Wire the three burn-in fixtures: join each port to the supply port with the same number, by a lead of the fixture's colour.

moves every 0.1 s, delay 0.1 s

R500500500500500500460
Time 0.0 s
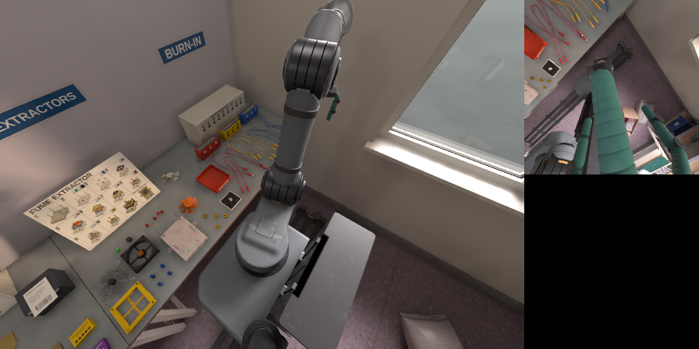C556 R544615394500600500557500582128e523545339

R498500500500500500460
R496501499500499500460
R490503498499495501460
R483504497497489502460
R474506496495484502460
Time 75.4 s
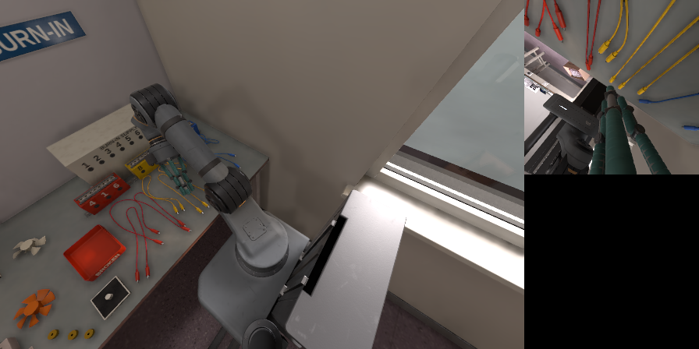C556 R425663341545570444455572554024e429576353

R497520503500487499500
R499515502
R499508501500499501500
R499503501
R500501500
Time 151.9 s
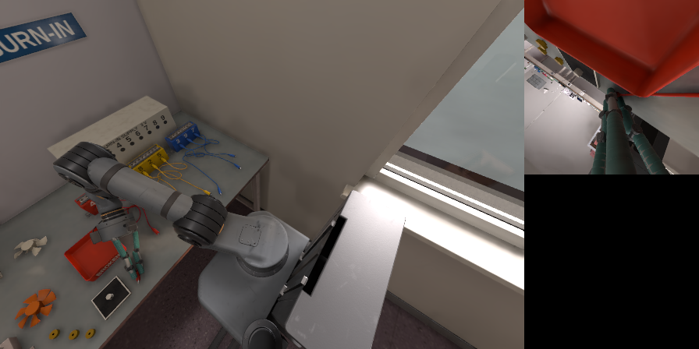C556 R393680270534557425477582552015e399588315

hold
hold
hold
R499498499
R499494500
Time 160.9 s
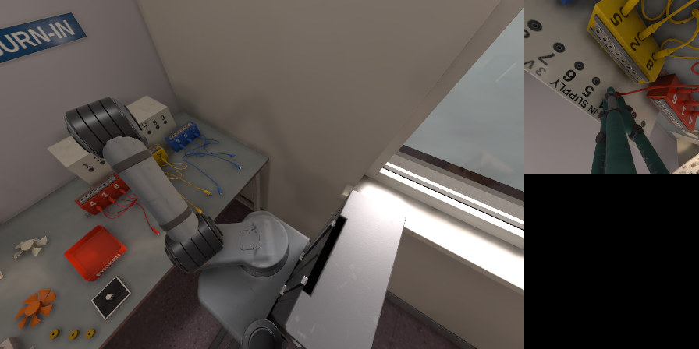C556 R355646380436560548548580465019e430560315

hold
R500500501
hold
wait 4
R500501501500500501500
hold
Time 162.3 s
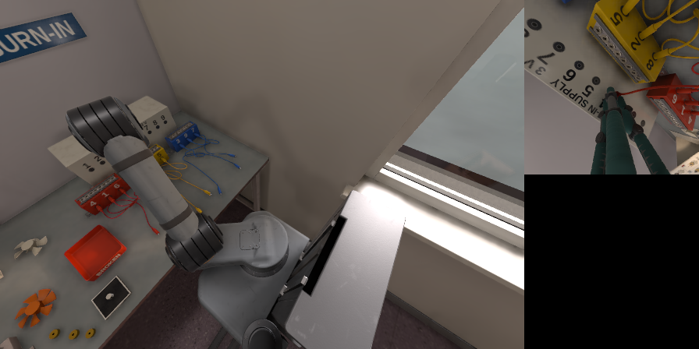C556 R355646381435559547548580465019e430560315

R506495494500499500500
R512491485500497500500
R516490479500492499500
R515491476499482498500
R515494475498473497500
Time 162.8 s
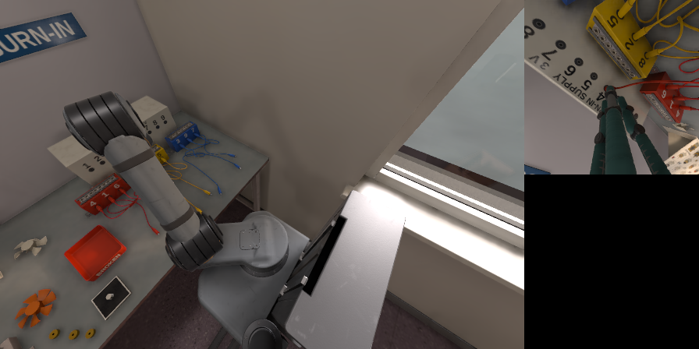C556 R360642375432559544550580469024e435555313

R516497473498468497500
R516498470498467496500
R515499468498466496500
R515500469499466496500
R515501470500467496500
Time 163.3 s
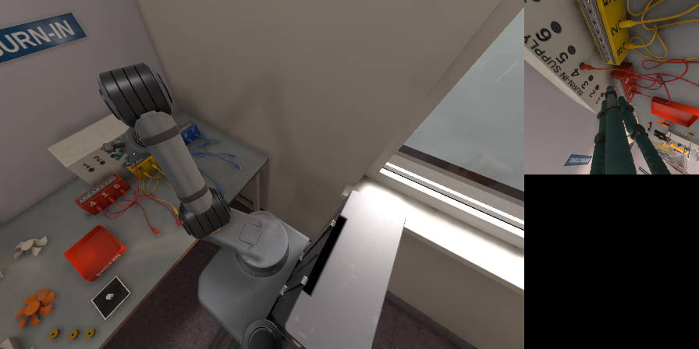C556 R368640360424565502565576500024e447549325

R514501469500467496500
R513501468500467496500
R512503469501467496500
R512504470501467497500
R511505470501466497500
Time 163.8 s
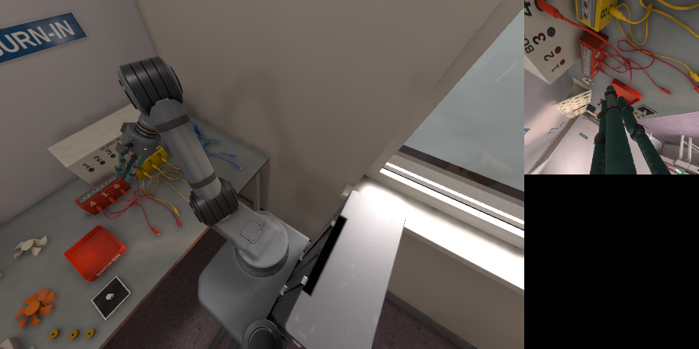C556 R375640343441570460558571541024e447552335

R510506471502466498500
R508507472502466499500
R508508473501466499500
R507510476501466499500
R506511477501466499500
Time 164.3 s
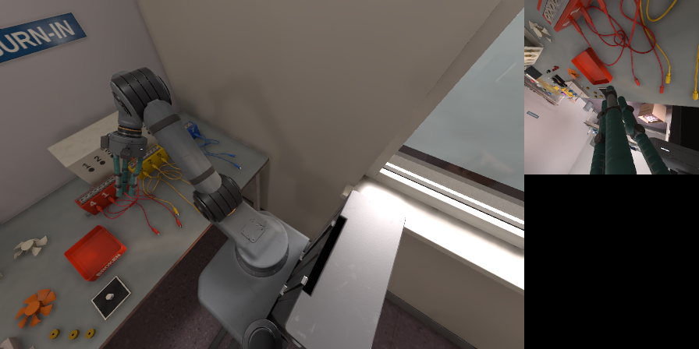C556 R381643328479574436523567570024e435560340

R505512478501465500500
R504513480500464500500
R503515483500464500500
R502516486500465500500
R501517488500465500500
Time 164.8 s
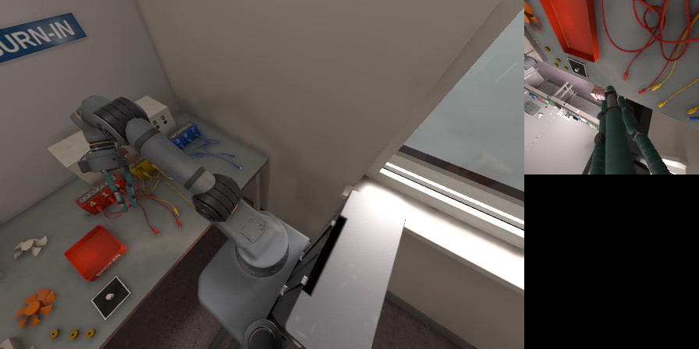C556 R384650316524575438473566570024e416576336

R500519489500464500500
R500521491500465500500
R500522494501466500500
R500524496501471500500
R500527497501482500500
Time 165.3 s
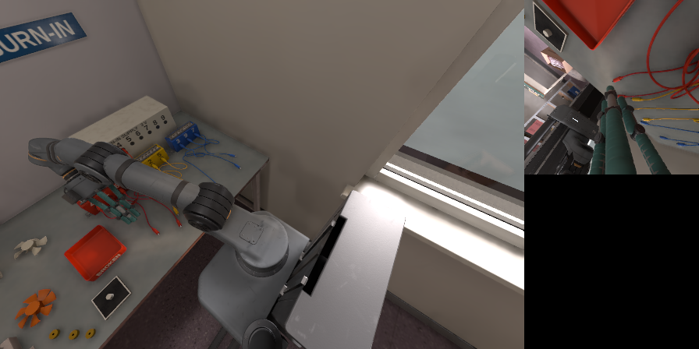C556 R384661311557575466435566538024e399597320

R500525500500492500500
R500516502
R499507501
hold
hold
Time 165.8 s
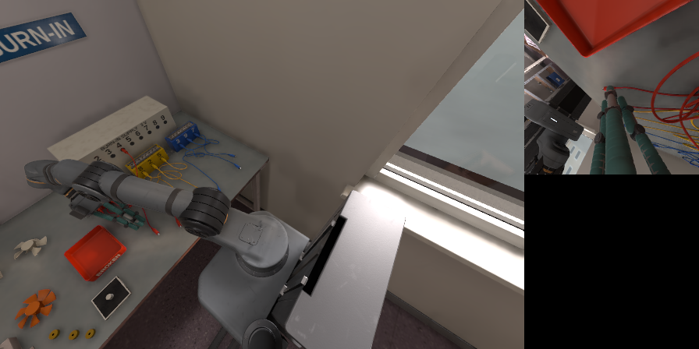C556 R384672310562575477430566527024e395605314

hold
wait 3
R500500499
hold
hold
hold
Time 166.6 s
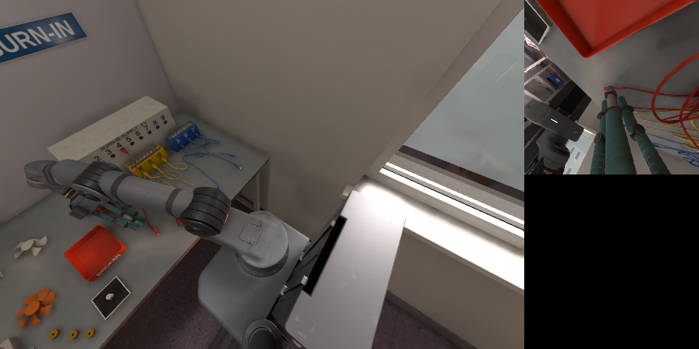C556 R384672310562575477430566527024e395605314

R505501500
R511503498499502499500
R515505498498506497500
R516507497497509494500
R514509496496511492500
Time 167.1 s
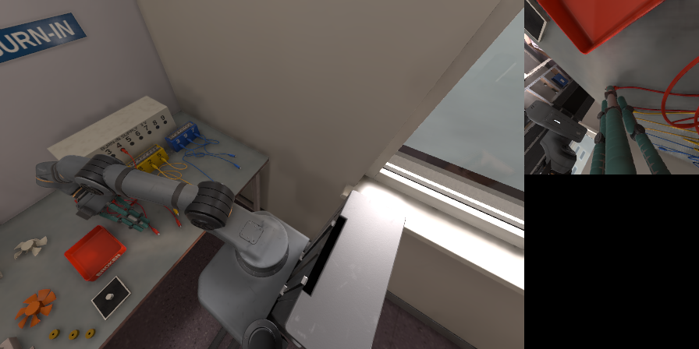C556 R389673309563573472434569530024e397602318

R511510496495512492500
R508509498496510493500
R505508499497507495500
R502506499498504498500
R501505500499502499496
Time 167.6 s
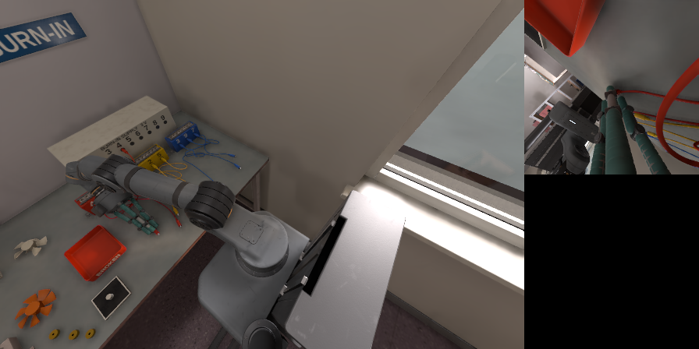C556 R394678308565562456449578535024e398610324

R501504500500500500500
R500503500500500500477
hold
R500502500
hold
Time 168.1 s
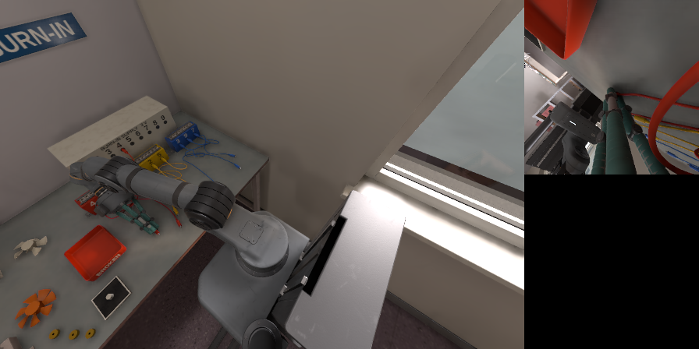C556 R394679308565562455449579535015e398612325

hold
hold
hold
hold
R500498500
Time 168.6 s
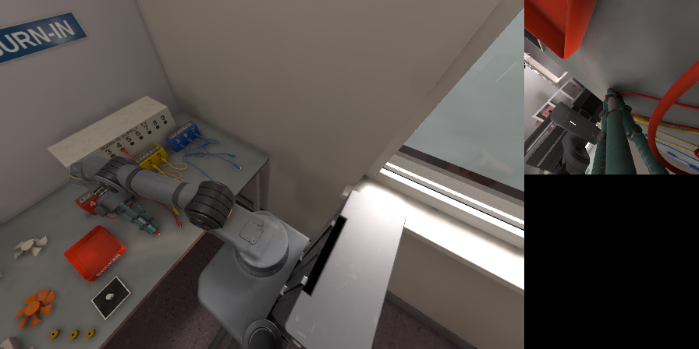C556 R394680308565562455449579535014e398612325

R499494500
R498483501501501500500
R496473503501504500500
R494468507502513499500
R491468510502523498500e516479527
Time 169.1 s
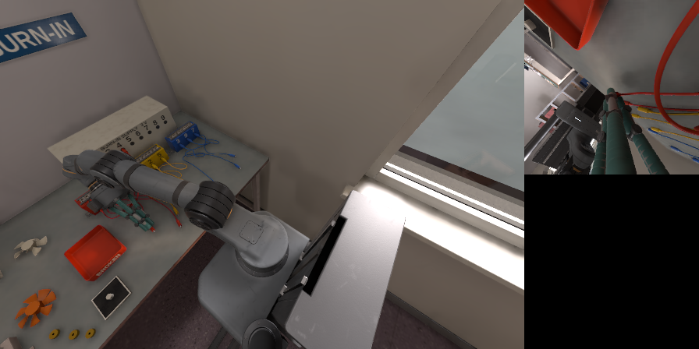C556 R392671309562563453451578539014e399606326

R488471512502529498500e523476532
R487474513503531498500e526473531
R484477513503532497500e528471526
R483479514503533497500e525470523
R481481516503533497500e526469518
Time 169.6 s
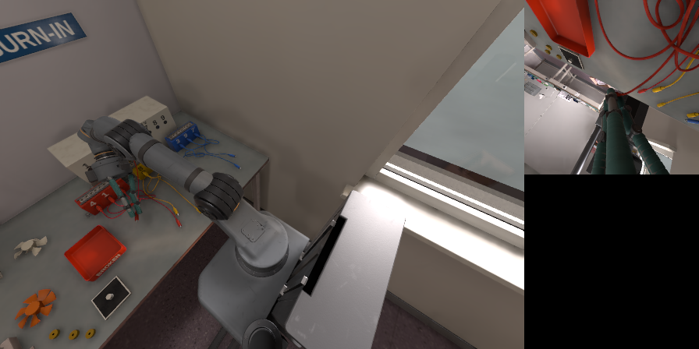C556 R385656316531564430484576562014e410592340

R481482516503533497500e526469515
R481484517502533496500e525470510
R481486517501533496500e523471506
R479488516500533496500
R480489517500533496500
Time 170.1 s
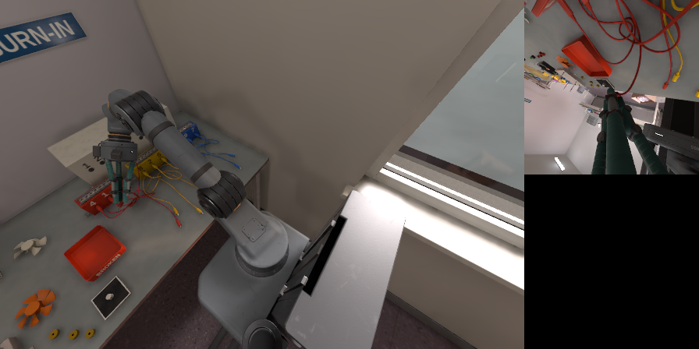C556 R374647325489566425531574560014e424576347

R481491517498534496500
R481492516497535496500
R482494515497534497500
R482495515497534498500
R483497514496535499500
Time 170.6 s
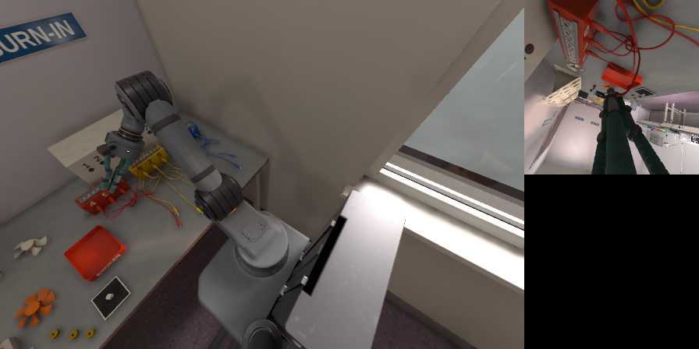C556 R364643334449564443565573524014e435562344

R484498513495536500500
R484499513495536501500
R484500512496537501500
R485502511496537502500
R485503510496536502500
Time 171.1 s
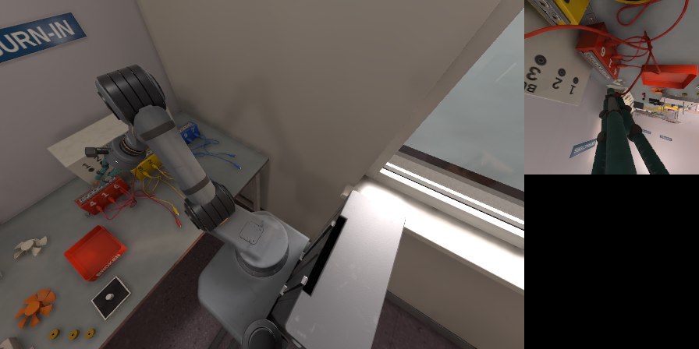C556 R355642341421559483562573470014e440553329

R484504511497535502500
R483504511498533502500
R482505512499523502500
R480505513500512501500
R484503512
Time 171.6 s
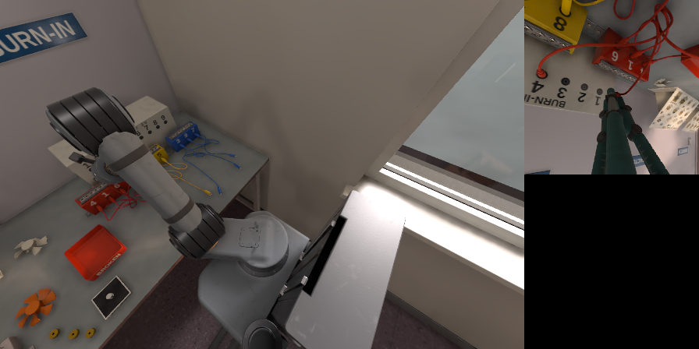C556 R347645348421557523534572439014e432553311

R491501506
R496499501
hold
hold
hold
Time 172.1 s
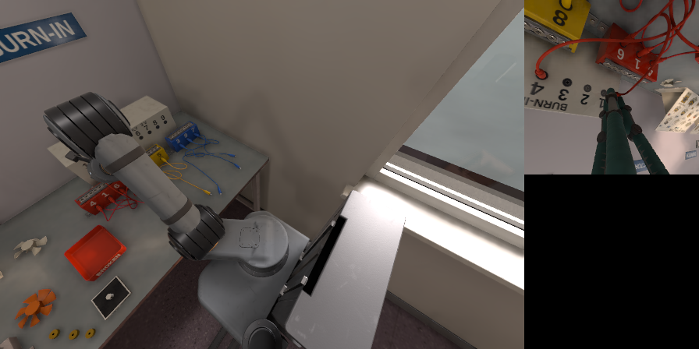C556 R343646350421556525532572438014e428555311

hold
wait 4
R498500501500501500500
R497501503499501499500
R495501504
R494501505499501499500
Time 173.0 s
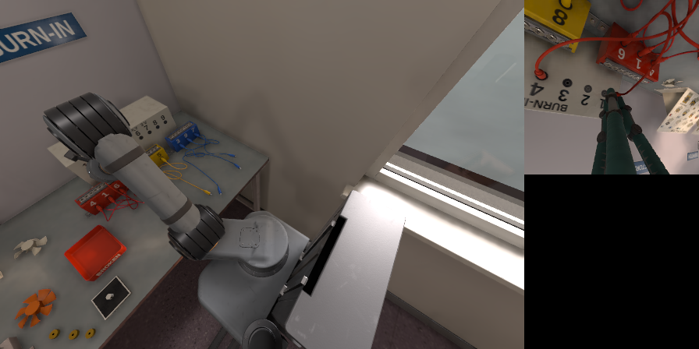C556 R342646350422557525532571438014e428556311

R494501505499501498500
R494500505
R494500504
R494499504
R494499504
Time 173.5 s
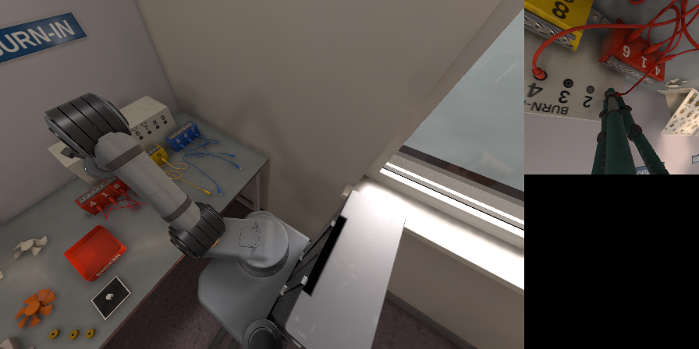C556 R339646353423559525533570437014e426557313

R494500505
R493500505
R492499506
R490499507
R490500507
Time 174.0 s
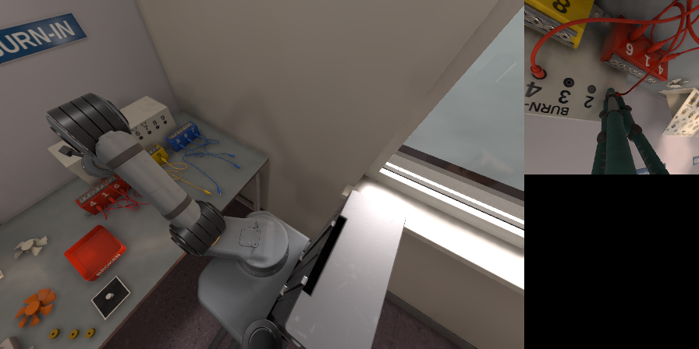C556 R336646355424560524534569437014e425558314

R491499507
R491499506
R495499504
R498499501
R500499500
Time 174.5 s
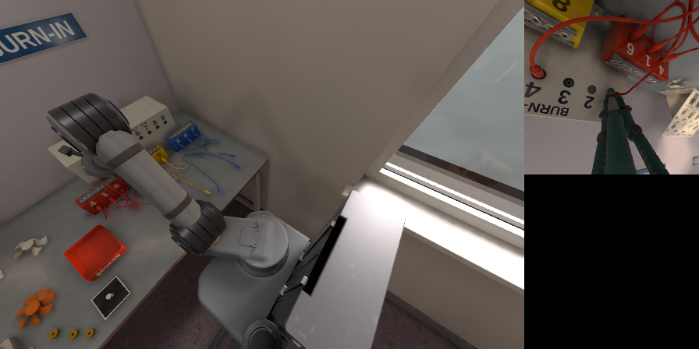C556 R337646354424560524534569437014e425558315

R502499499
hold
hold
hold
R501499500
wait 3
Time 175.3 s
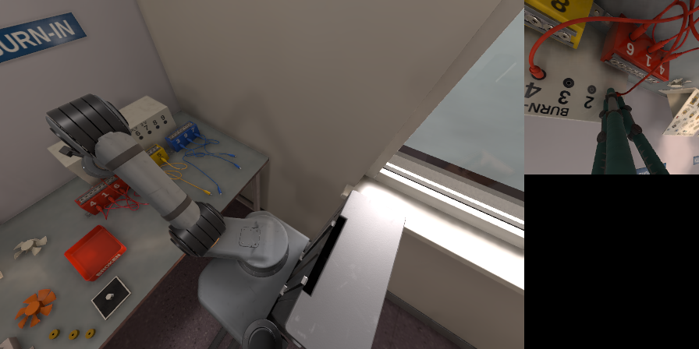C556 R337646354423559525533570437014e425558314

R501499499500500500510
R501499499500500500505
hold
R500500500
hold
hold
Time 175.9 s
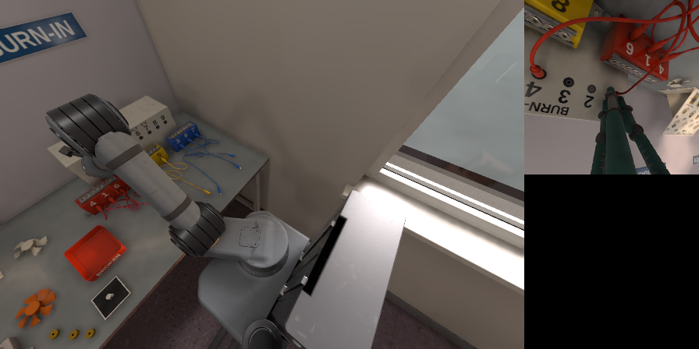C556 R337646354423559525533570437019e425558314

hold
R502498499500500500505
R506496496
R514492491500498500500
R522490487501494499500
R526490487501484499500
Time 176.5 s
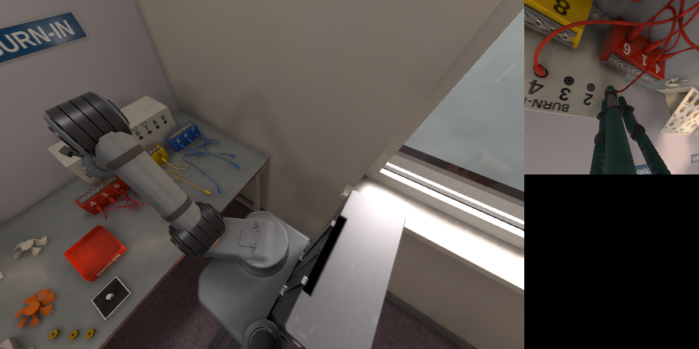C556 R340644352423559524534570437024e428555312

R527493486502474498500
R529496487502469496500
R531497484503466496500
R532498483503466497500
R532500484503466497500
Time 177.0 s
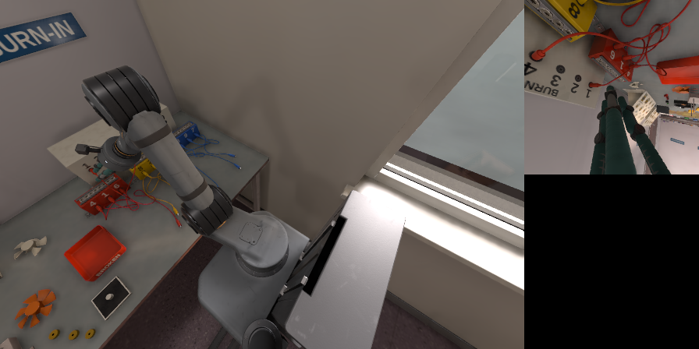C556 R355640344422562492560571463024e442550324

R532501484503467497500
R532502484504467498500
R532503485504467499500
R531504486504467499500
R529506486504466500500
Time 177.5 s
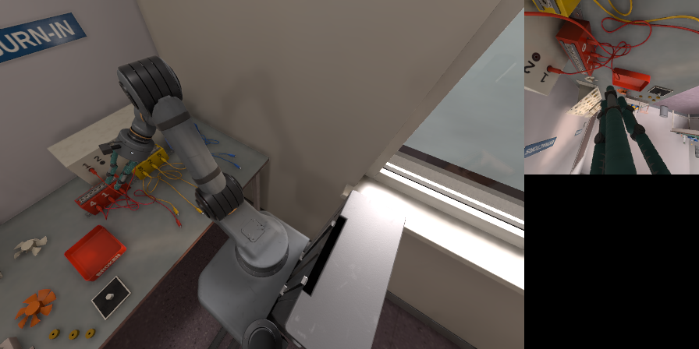C556 R372640336442567454571569511024e447552337

R528507485504466501500
R528508486503466502500
R527509487502465503500
R524511489502465504500
R522512490501465504500
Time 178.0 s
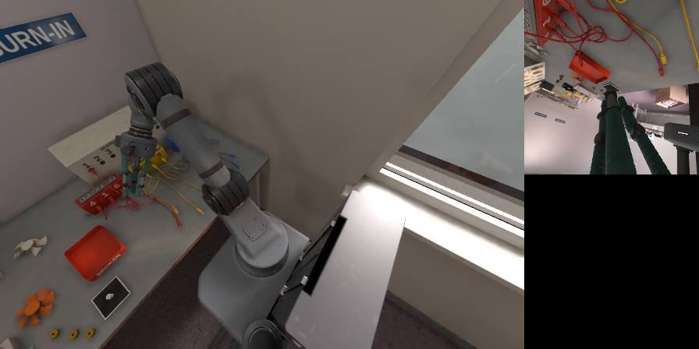C556 R388644328477570433547569556024e441559345

R520513490500465504500
R517515491499465504500
R514517493498464504500
R512519494497464504500
R510520495497464504500
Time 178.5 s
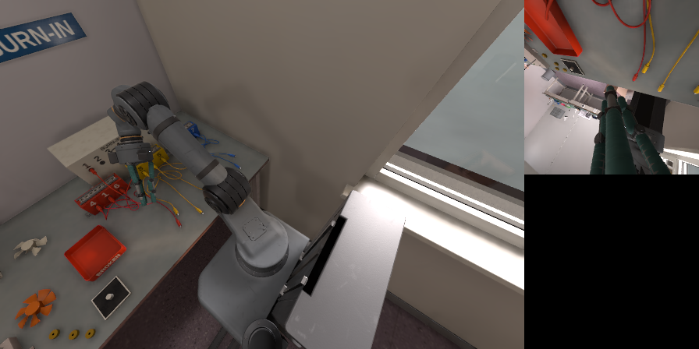C556 R398651324518570431496571570024e428572346

R507521497497465504500
R505523498496466503500
R503525499497469503500
R502527499498478502500
R501526500499489501500
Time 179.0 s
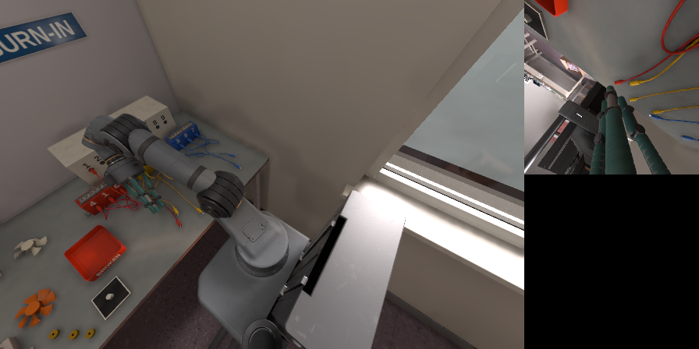C556 R402664322554568450451573547024e412588338

R501519501
R500510501
hold
hold
R500500500
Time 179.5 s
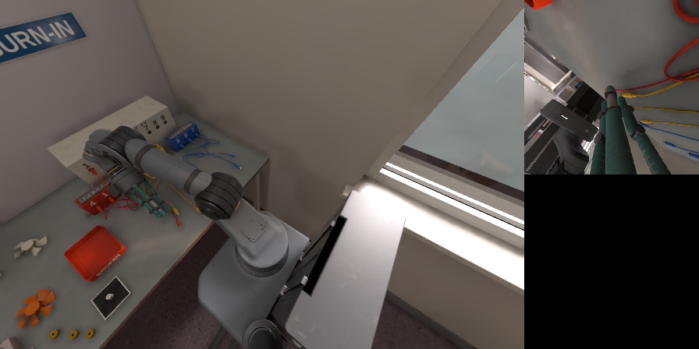C556 R402672322558568455446573541024e408594336

hold
R501500499
R506501497
R513503495499502499500
R518505494498505498500
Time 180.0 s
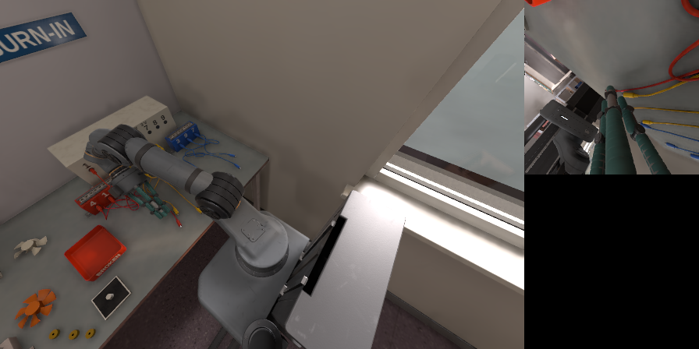C556 R404673321558568455446573542024e409593336

R520507493497508497500
R518507493495511495500
R514508494495511495500
R509508496496509496500
R506507497497507497500
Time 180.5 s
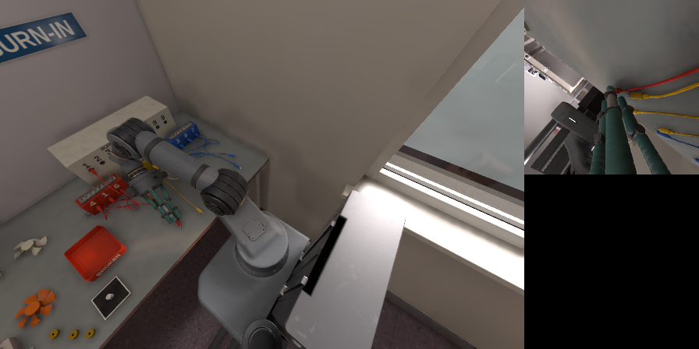C556 R414677318554560441459580544024e413592342

R503506498
R502505499500501500496
R501503499
R500503500500500500476
hold
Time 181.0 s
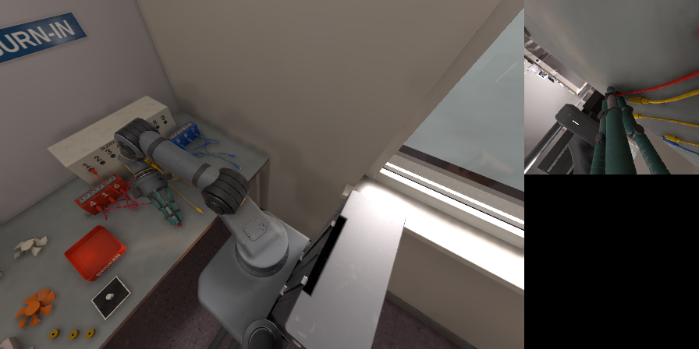C556 R415679317552558437463582545018e414595345

R500502500
hold
hold
hold
hold
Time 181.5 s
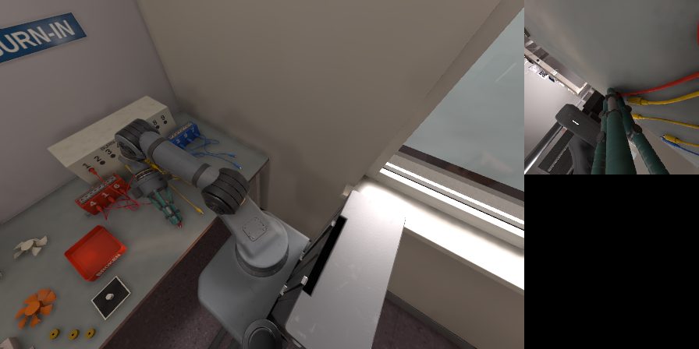C556 R415680317552557437464582544014e414595345

hold
hold
R500499501
R500495501
R499483503500501500500
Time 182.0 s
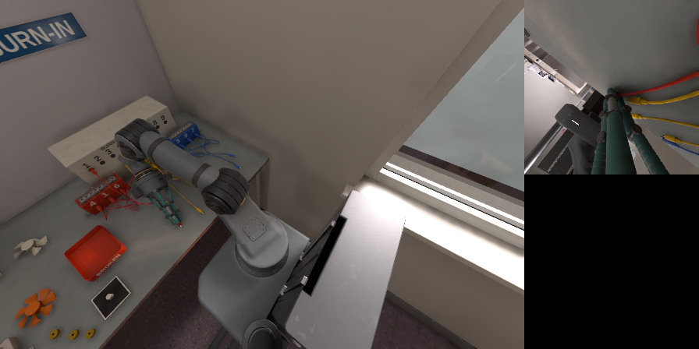C556 R415679317552558437463582544014e414595345

R498473507500504500500
R496468514500512500500
R494468519500520500500
R492471524500526500500
R491474526501528501500
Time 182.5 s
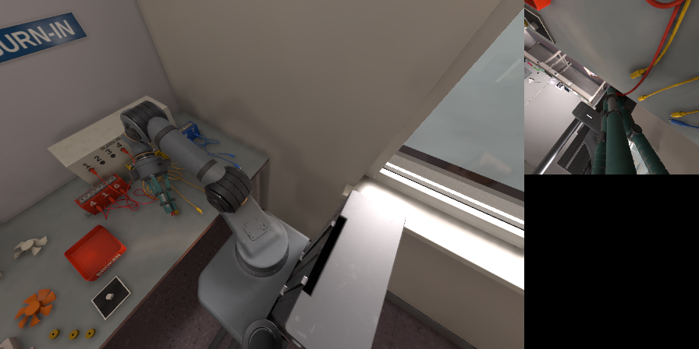C556 R412664324536559428474581553014e422585350

R490477528501529501500
R489480529501529500500
R488482531502529500500
R488483532502528500500
R488485533502528500500
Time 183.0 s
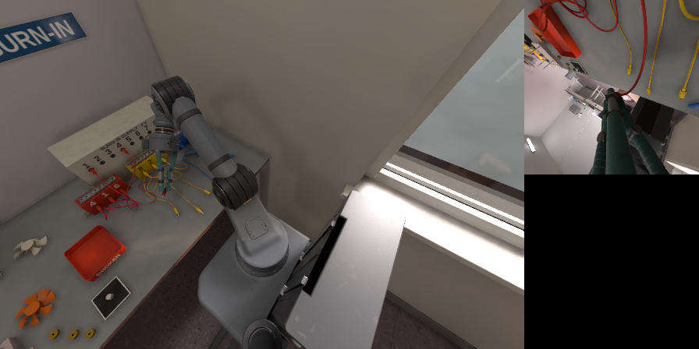C556 R406652340493561421506579561014e442574362

R487487533502529500500
R487488533501530500500
R487489533501529500500
R487491532501529500500
R486492531500530500500
